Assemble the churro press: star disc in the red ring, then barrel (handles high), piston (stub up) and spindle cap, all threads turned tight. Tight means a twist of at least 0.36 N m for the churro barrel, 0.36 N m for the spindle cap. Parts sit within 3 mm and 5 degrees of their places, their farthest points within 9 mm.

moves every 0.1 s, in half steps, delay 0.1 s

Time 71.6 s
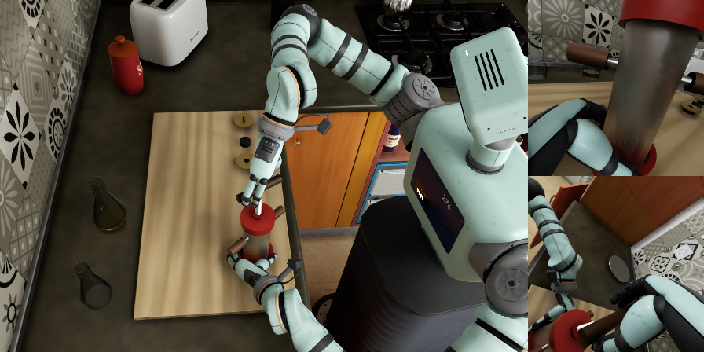C551 R506669379493600504453500412049t512510605i518570606m503573605e526641469 L504729379518554582598500478072t513506605i518422605m505421606e571714286

R500498498496540494500t501502500i500499500m500496501
R498498498496538494500t501501500
R498496500494538494500t501501500m500498500
R500496500494538496500t501500500i500501500 Lt499458499
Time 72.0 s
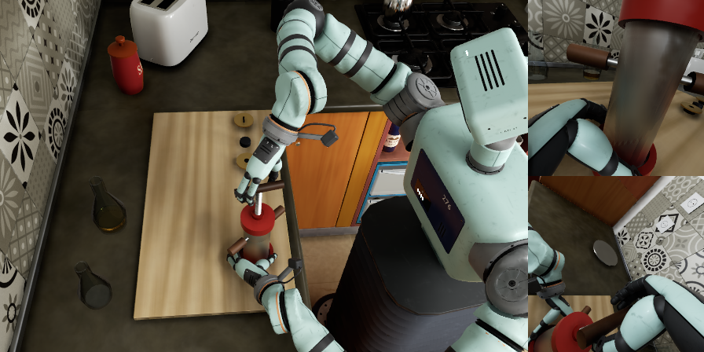C551 R505669378498600502429500430048t511509604i518568605m504570606e528636468 L504729379518554582598500479072t513506605i518422605m505421606e571714286

R500498500494536496500t502493500i500509500m500508499
R500498500494534496500m500508500
R500496500494532498500
R500496500494532498500
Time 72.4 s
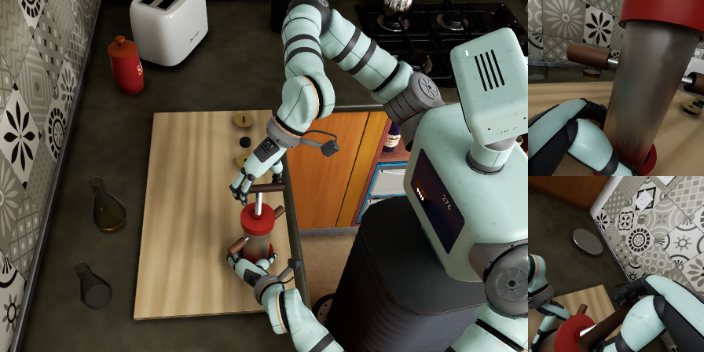C551 R505670378501600498413500451060t509504604i518576606m504576605e530631466 L504729379518554582598500479072t513506604i518422605m505421606e571714286

R500498500496532498500 L502506502500498500500
R500496500496532498500
R500496502494532498500
R500498502494532498500
